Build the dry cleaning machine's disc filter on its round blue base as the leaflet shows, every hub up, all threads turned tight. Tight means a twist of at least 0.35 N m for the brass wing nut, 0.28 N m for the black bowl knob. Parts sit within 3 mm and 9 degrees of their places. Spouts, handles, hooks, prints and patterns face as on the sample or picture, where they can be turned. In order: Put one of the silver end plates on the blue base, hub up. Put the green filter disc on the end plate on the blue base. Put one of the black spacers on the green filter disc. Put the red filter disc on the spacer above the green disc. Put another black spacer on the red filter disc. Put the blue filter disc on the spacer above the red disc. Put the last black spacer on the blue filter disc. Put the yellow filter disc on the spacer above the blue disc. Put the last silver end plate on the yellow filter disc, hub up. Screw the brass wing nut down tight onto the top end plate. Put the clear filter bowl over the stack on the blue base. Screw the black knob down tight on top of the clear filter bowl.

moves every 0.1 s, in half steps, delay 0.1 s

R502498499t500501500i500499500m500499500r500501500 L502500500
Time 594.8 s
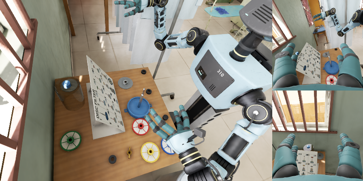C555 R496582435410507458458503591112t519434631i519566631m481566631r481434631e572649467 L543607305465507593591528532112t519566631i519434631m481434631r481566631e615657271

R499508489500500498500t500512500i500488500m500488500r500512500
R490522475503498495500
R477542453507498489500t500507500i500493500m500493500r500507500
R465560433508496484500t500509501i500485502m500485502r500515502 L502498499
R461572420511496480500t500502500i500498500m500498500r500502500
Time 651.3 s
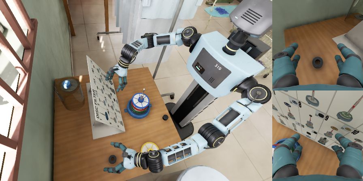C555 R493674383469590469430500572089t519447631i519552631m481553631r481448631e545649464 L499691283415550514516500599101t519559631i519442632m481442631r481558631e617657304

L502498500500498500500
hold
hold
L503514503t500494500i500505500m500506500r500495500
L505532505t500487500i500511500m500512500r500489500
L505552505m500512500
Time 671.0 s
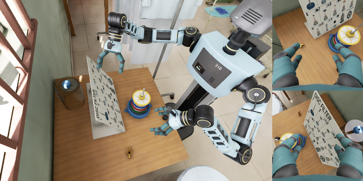C555 R488633376490583445401500517095t519444631i519556631m481556631r481444631e536631453 L550657318437575518527500596090t519553631i519447631m481447631r481552632e644659288

B520495497
B531493496
L492504500 B539491495
B545489494
B549487494
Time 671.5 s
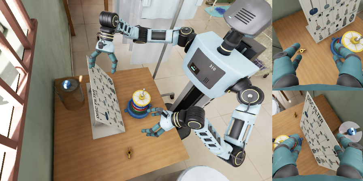C555 R476633375490583445402500518095t519444631i519556631m481556631r481444631e525631450 L537657316437575519528500596090t519553631i519447631m481447631r481552632e631659284

B552487494
B552487493
B549488493
B544489494
R506498501500500500500 B537491496
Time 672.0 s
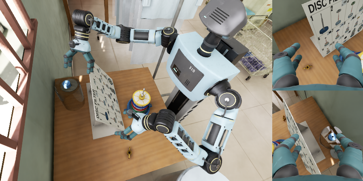C555 R448633372489583445402500520095t519444631i519556631m481556631r481444631e499631446 L508657312438575520531500595090t519553631i519447631m481447631r481552632e601659278

R508496502 B529493497
B520496497
B509498498
L506498500
hold
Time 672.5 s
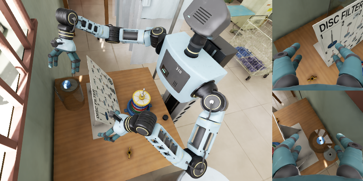C555 R434633371488583445402500522095t519444631i519556631m481556631r481444631e486631445 L493657310438575521532500595090t519553631i519447631m481447631r481552632e586659274

hold
hold
hold
hold
hold
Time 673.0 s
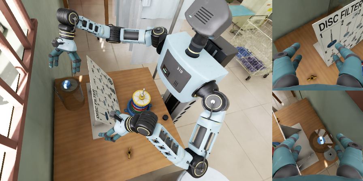C555 R435633371488583445402500522095t519444631i519556631m481556631r481444631e487631444 L494657310438575521532500595090t519553631i519447631m481447631r481552632e587659275

hold
hold
hold
R495506521500502500500
R488512548500506500500
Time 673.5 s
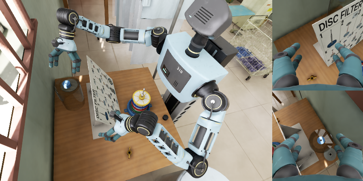C555 R435633371488583445402500522095t519444631i519556631m481556631r481444631e487631444 L494657310438575521532500595090t519553631i519447631m481447631r481552632e587659275

R479520581500510500500
R473526605500512500500
R468530616500514500500
R467534620502514500500
R466542617502514500500
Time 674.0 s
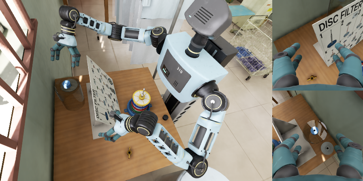C555 R430637387484583446404500528095t519444631i519556631m481556631r481444631e490633456 L494657310438575521532500595090t519553631i519447631m481447631r481552632e587659275

R464552608502514500500
R464574584500512500500
R463594555502512500500
R468610519e513538499
R472618489502506500500
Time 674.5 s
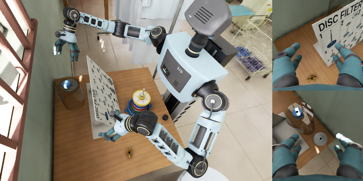C555 R421651408480583448407500537095t519444631i519556631m481556631r481444631e496636467 L494657310438575521532500595090t519553631i519447631m481447631r481552632e587659275

R475620467
R478620457
R480618456
R482614456500502502500
R485594461
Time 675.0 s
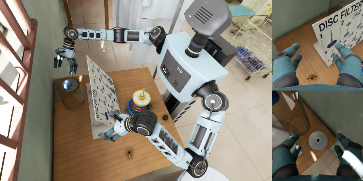C555 R415677403479583449408501539095t519444631i519556631m481556631r481444631e496645461 L494657310438575521532500595090t519553631i519447631m481447631r481552632e587659275

R489572470
R494540482
R500518492
hold
hold
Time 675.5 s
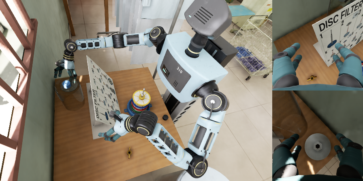C555 R412691397478583448408500540095t519444631i519556631m481556631r481444631e496649455 L494657310438575521532500595090t519553631i519447631m481447631r481552632e587659275

R502498499
hold
R502506499t500512500i500488500m500487500r500511500
R502522499
R502542499t500512500i500488500m500487500r500511500
R502558500t500512500i500488500m500488500r500511500
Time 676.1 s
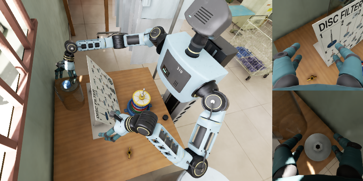C555 R412694397478583449408500540076t519454631i519547631m481546631r481452631e496649455 L494657310438575521532500595090t519553631i519447631m481447631r481552632e587659275

R502560500t500512500i500488500m500488500r500511500
R502550499t500512500i500488500m500488500r500511500
R504534499t500512500i500488500m500488500r500511500
Rt500512500i500488500m500488500r500512500
Rt500512500i500488500m500488500r500512500
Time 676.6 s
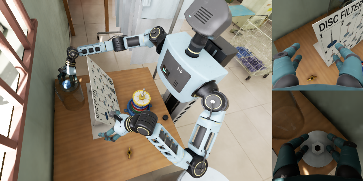C555 R412704397478583448408500540043t519471631i519531631m481530631r481467632e496652452 L494657310438575521532500595090t519553631i519447631m481447631r481552632e587659275

Rt500505500i500489500m500489500r500513500
Rt500505500i500494500m500501500r500511500
Ri500495500m500502500r500506500
R502502500t500503499i500497499m500495498r500505498
Rt500507497i500490496m500485496r500511496
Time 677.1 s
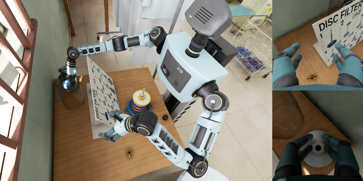C555 R412704397478583449408500540022t519481631i519519631m481526632r481478632e496652452 L494657310438575521532500595090t519553631i519447631m481447631r481552632e587659275

Rt500511495i500482492m500476492r500519492
Rt500513494i500479490m500472489r500524490
R502498500t500509496i500485493m500473490
R502478500t500504499i500494498m500475491r500522491
R502452500t500490504i500514506m500494500r500504500
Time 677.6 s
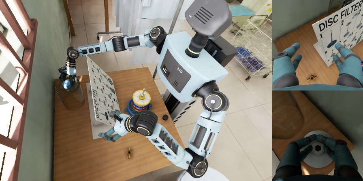C555 R412704397478583449408500540000t519492626i519504625m481523631r481479631e496652452 L494657310438575521532500595090t519553631i519447631m481447631r481552632e587659275

R504424501t500490504m500493500
R507408506i500513505m500492500r500505500
R514392516m500491499r500507500e497476526
R519380530t500499501m500490498r500509499
R525372539r500510498
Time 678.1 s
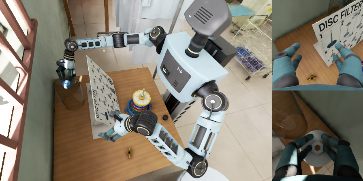C555 R413688399477583449408500540019t519482630i519517631m481522633r481476633e496649456 L494657310438575521532500595090t519553631i519447631m481447631r481552632e587659275

R528368544500498500500m500489497r500511497
R529366547r500512496
R530366543500496498500m500488496r500513496
R533366523500494498500m500487496r500514496
R538370497500492498500m500486495r500515495
